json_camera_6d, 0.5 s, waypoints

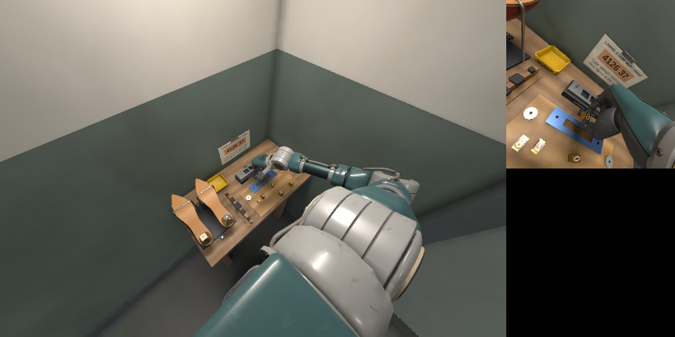R 28 24 822, 0 57 82, -70 -58 41, 5, tips 15 32 124, 16 58 125, 7 45 63, -10 42 57, -22 42 51. Base. Head -42 55. Camera 1581, 0 -57 -82
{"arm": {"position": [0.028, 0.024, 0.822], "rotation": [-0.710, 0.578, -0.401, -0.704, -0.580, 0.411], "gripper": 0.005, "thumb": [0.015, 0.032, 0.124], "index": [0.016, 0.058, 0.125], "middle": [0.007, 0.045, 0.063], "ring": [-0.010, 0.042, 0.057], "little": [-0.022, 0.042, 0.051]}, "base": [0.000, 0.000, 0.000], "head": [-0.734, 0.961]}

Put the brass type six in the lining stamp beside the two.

{"arm": {"position": [-0.016, -0.030, 0.860], "rotation": [-0.753, 0.543, -0.372, -0.658, -0.619, 0.429], "gripper": 0.000, "thumb": [0.016, 0.042, 0.121], "index": [0.018, 0.048, 0.122], "middle": [0.007, 0.045, 0.062], "ring": [-0.010, 0.042, 0.057], "little": [-0.021, 0.040, 0.052]}, "base": [0.000, 0.000, 0.000], "head": [-0.733, 0.961]}
